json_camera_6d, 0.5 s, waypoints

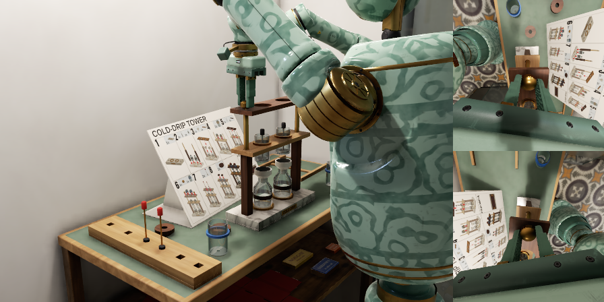R 217 -184 1408, 1 96 27, 93 9 -35, 27. L 51 -130 1229, 2 96 29, -57 -23 79, 27. Base. Camera 564, -2 -96 -27
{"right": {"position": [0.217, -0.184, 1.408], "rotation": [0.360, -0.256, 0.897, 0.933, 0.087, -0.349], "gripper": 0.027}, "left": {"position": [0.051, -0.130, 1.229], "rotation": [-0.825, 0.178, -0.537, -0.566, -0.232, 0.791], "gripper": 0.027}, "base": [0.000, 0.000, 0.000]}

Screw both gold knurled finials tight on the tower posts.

{"right": {"position": [0.217, -0.183, 1.408], "rotation": [0.794, -0.174, 0.583, 0.608, 0.211, -0.766], "gripper": 0.000}, "left": {"position": [0.051, -0.130, 1.229], "rotation": [-0.999, 0.027, -0.040, -0.046, -0.292, 0.955], "gripper": 0.017}, "base": [0.000, 0.000, 0.000]}
